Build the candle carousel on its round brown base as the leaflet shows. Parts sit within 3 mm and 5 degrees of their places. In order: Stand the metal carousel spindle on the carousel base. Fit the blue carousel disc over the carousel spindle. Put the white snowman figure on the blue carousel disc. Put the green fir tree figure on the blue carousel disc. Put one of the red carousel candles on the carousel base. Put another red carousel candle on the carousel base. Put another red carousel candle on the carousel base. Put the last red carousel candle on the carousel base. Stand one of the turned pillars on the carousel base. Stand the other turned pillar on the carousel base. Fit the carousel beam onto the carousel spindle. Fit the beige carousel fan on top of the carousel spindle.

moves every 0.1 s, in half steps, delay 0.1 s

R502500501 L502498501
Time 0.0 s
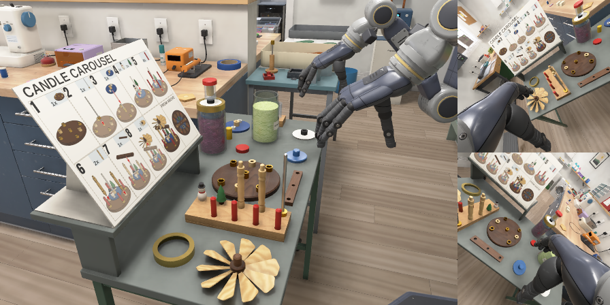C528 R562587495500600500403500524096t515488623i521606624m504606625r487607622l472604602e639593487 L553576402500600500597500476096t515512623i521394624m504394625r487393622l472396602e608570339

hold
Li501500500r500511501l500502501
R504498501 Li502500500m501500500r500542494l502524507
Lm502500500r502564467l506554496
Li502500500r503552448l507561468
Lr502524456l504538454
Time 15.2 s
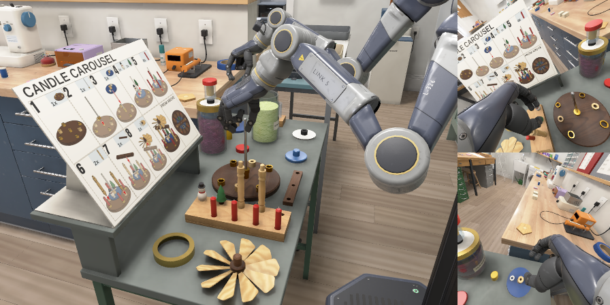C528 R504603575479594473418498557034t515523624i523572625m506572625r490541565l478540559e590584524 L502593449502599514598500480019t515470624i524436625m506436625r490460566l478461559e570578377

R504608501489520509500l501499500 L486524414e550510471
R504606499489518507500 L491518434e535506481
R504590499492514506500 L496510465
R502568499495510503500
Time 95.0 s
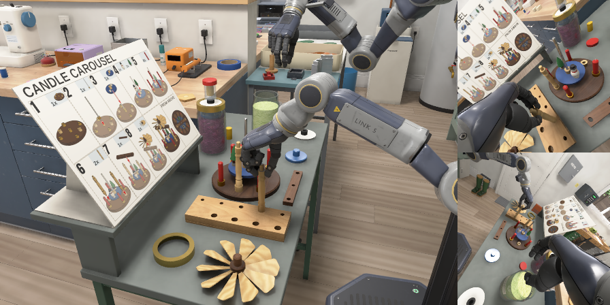C528 R542576540496600495446494416033t514523624i524571625m507571625r490540566l478539559e611577560 L515612437500600500590500456012t515468625i524442626m507441626r490460566l478461559e595590380

Lt501484495i499503498m499504497r500500497l501500497
Li499505498m499506498
Li499506498r500500497
L502496499t501488496i499507498r500500497l500500498
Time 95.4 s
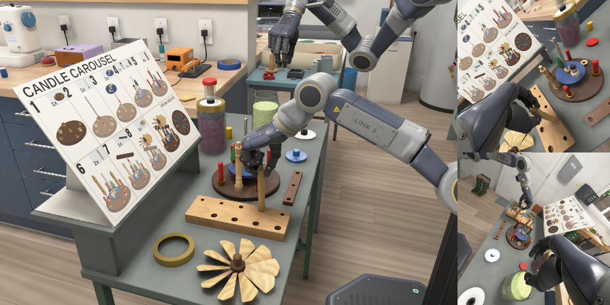C528 R542576540496600495446494416033t514523624i524571625m507571625r490540566l478539559e611577560 L515612437500600500590500456009t515465624i524440625m506441625r490460563l479461556e595590380

L502480499m500506497l500500498
L502462501r500500497l500499498
L505448506
L509444517m500505498r500499497l500499498e454480486
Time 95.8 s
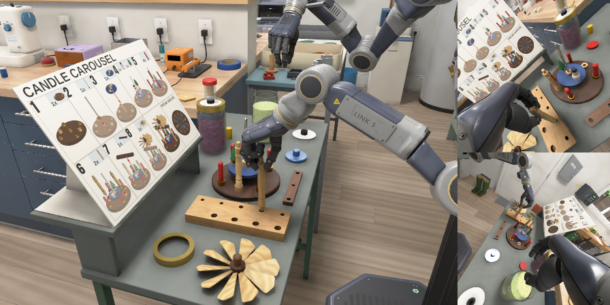C528 R542576540496600495446494416033t514523624i524571625m507571625r490540566l478539559e611577560 L515607437500600500590500456009t515465624i524441625m506441625r490460560l479460554e593589379

L520448546e444482498
L529456571e435486516
L533464585r500499498l500499498e427486528
L531468591
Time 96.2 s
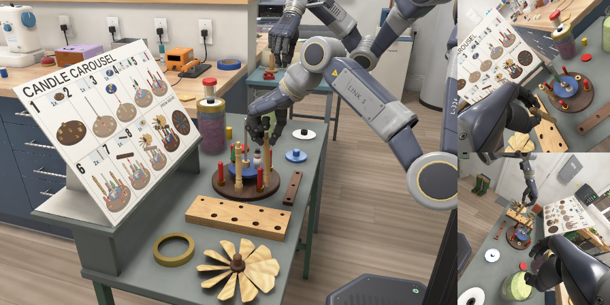C528 R542576540496600495446494416033t514523624i524571625m507571625r490540566l478539559e611577560 L519596449500600500590500456009t515465624i524440625m506441625r490459558l478459552e581585379

L520466592
L510468593r499498499
L496468591
L483468591e423454569
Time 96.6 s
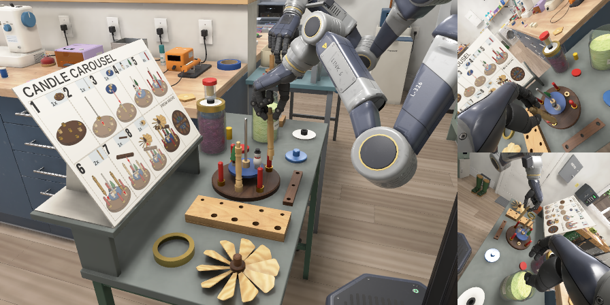C528 R542576540496600495446494416033t514523624i524571625m507571625r490540566l478539559e611577560 L522588472500600500590500456009t515465624i524440625m506441625r490458556l478458551e559578394

L473472590e431450569
L466482586e450456568
L467512574e476476553
L474546559
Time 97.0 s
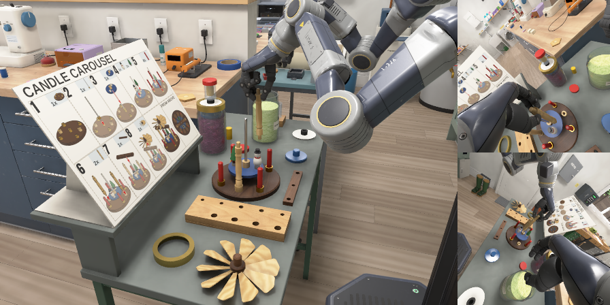C528 R541576541496600495446494416033t514523624i524571625m507571625r490540566l478539559e611577560 L515586491501600500590499456009t515465624i524440625m506441625r490457556l478458551e547569409

L484574531
L496584507
L501572496
L502550494
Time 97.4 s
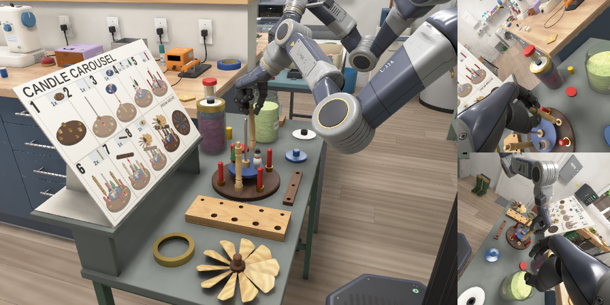C528 R542576541496600495446494416033t514523624i524571625m507571625r490540566l478539559e611577560 L513600496501600500590499456009t515465624i524440625m506441625r490457556l478458551e551573411

L502526494
Li498508497
hold
hold
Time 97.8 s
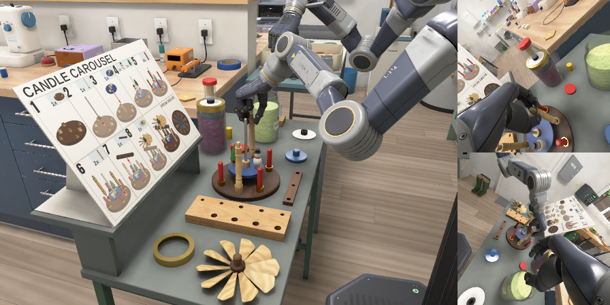C528 R542576541496600495446494416033t514523624i524571625m507571625r490540566l478539559e611577560 L513605495500600500590500456009t515465624i524441625m506441625r490457556l478458551e554576409

hold
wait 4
L504504495503500505500e503502490
L506508493506500508500
L506510493
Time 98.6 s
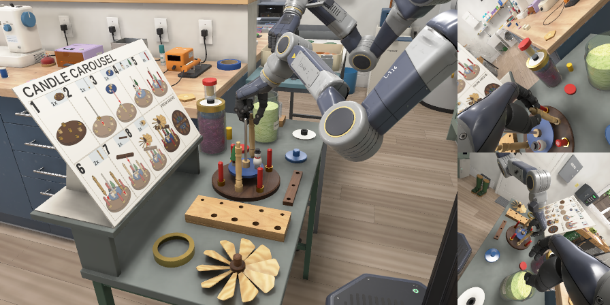C528 R542576541496600495446494416033t514523624i524571625m507571625r490540566l478539559e611577560 L513605495499600501590502456009t515465624i524441625m506441625r490457556l478458551e554576408

L503510497
L502516499
L502518499
L501514498
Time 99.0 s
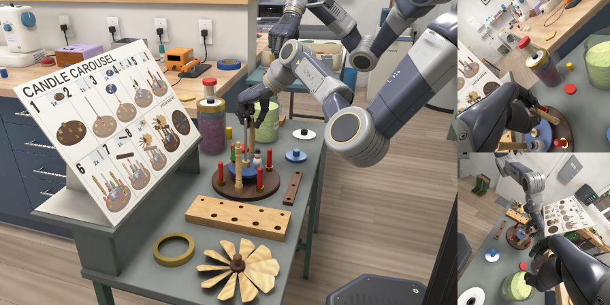C528 R542576540496600495446494416033t514523624i524571625m507571625r490540566l478539559e611577560 L513608495497600503590504456009t515465624i524441625m506441625r490457556l478458551e556578407

L501508498
L503504497
hold
hold
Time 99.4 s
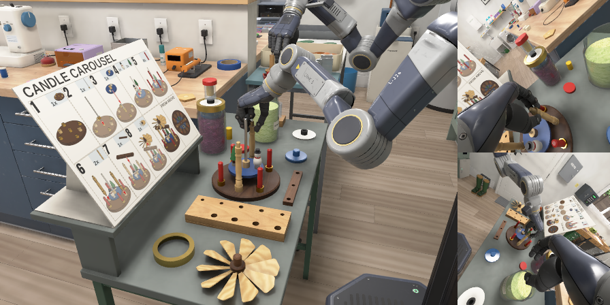C528 R542576540496600495446494416033t514523624i524571625m507571625r490540566l478539559e611577560 L513611495497600503590504456009t515465624i524441625m506441625r490457556l478458551e557579406

Lt500489497
R502502494500502500500t501495500i500505500m500505500 L501500498t500492497i499506498m500504498
R502514480498512499500t501493500i500508500m500507500e514510494 Lt500497499i500502499m500501499
R503528463499522498500e529520488 L501498498t500501500i500499500m500499500
R502540451499528498500t500496500e531534467 Lt500502500i500497500m500498500
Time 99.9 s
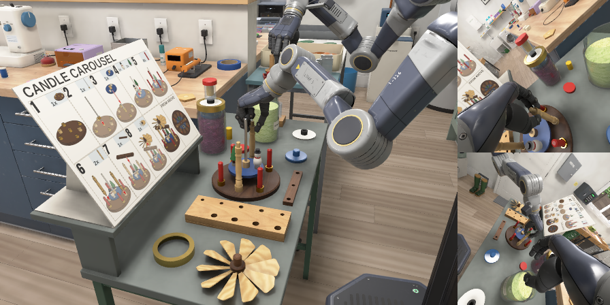C528 R542579538497600494440494420044t515518624i524577625m507576625r490540566l478539559e615579559 L513611495497600503590504456010t515466624i524441625m506441625r490457556l478458551e557579406

R503546440496532499500i500501500e530544449 L502494499t500503500i500496500m500497500
R504548439496534499500e532546436 L502470499t500504500i500496500m500496500
R504548439497534497500 L501442498t500507500i500493500m500492500r500502504l500502504
R504550439497534497500 L501422496r500501504l500501503
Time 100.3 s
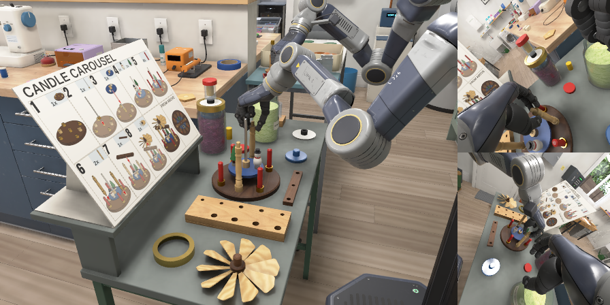C528 R542589525497600493423493437048t515515624i524579625m507578625r490540566l478539559e622589545 L513606495497600503590504456018t515470624i524436625m506437625r490457556l478458551e555577407

R502550438497534497500 L501416490r500502507l501502506e467468505
R503548440499534498500 L492434456l501501504e482478476
R503548440499534498500 L483460420r500500504l500500503e506500445
R504548439497536497500 L480486400r500500502l500500502e527516431
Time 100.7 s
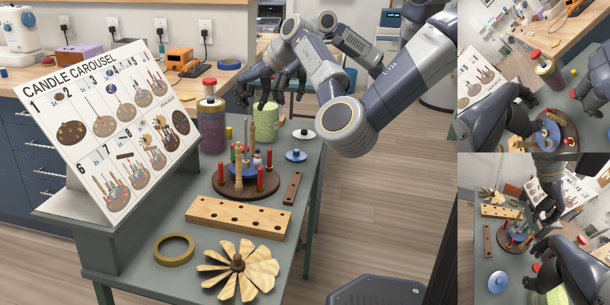C528 R542599514498600491410494457048t515515624i524579625m507578625r490540566l478539559e628595531 L512592491497600503590504456028t515474624i524431625m506431625r490460563l479461557e551573406

R504548439499536498500 L480502394r500500502e540520429
R504550439499534498500 L479508396e548520431
R503550440498534499500 L479510397r500500502l501500501e552520438
R504552439498532499500e542490436 L479510397r500500501e554518445
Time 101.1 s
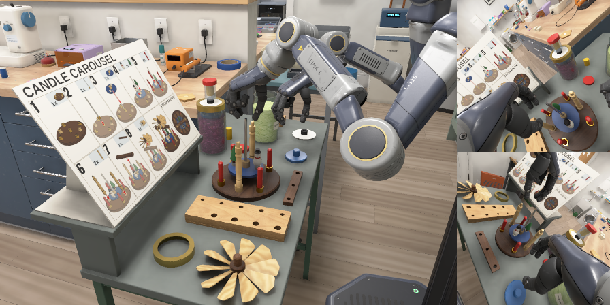C528 R542610500498599490402496483048t515515624i524579625m507578625r490540566l478539559e637597510 L507591468497600503590504456028t515475624i524431625m506431625r490460565l478461559e559577390

R505556437499532498500 L481510398e554514452
R505560435497532497500 L481514398e553510457
R505560437497532497500 L481516402
R504550451499534498500 L484522422
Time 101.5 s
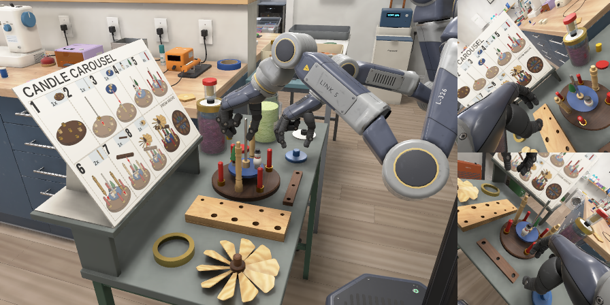C528 R543623486497599488400498507048t515515624i524579625m507578625r490540566l478539559e645594498 L502594445497600503590504456028t515475624i524431625m506431625r490460566l479461559e572581379

R503538470498534499500 L488526444
R502536486498524499500 L495518474
R502536499498514499500
R503522505498508499500
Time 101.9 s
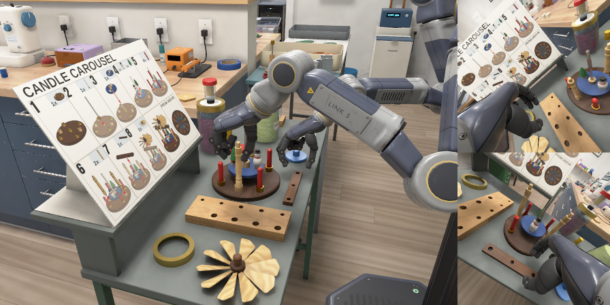C528 R543632478496599487405500530048t515515624i524579625m507578625r490540566l478539559e648591490 L499599432497600503590504456028t515475624i524431625m506431625r490460566l479461559e580583376

R503506503
L502498501
hold
hold
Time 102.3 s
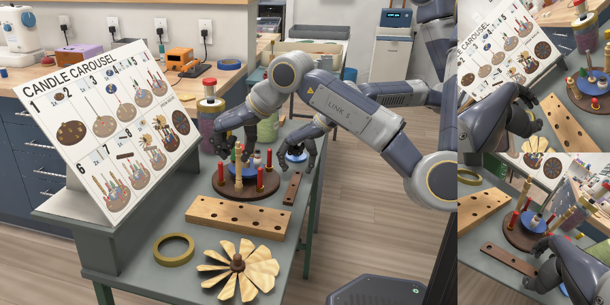C528 R543635478496599487406500533048t515515624i524579625m507578625r490540566l478539559e648591489 L499599432497600503590504456028t515475624i524431625m506431625r490460566l479461559e580583376

hold
R501498502
R501498504 L503498503
hold
hold
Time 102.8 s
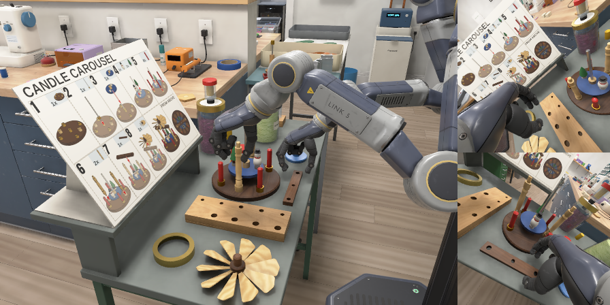C528 R543635478496599487406500533048t515515624i524579625m507578625r490540566l478539559e648591489 L499599432497600503590504456028t515475624i524431625m506431625r490460566l479461559e579583376

L501498502
hold
R502508501t500505500i500495500m500495500
R502522501
R502532501t500505500i500495500m500495500
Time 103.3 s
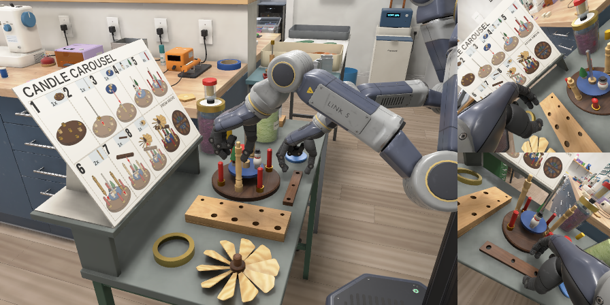C528 R543638478496599487406500533041t515518624i524575625m507574625r490540566l478539559e648591490 L499599432497600503590504456028t515475624i524431625m506431625r490460566l479461559e579583376

R501534502t500504500i500495500m500495500
R503524503t500504500i500495500m500495500
Ri500495500m500495500
Rt500504500i500495500m500495500
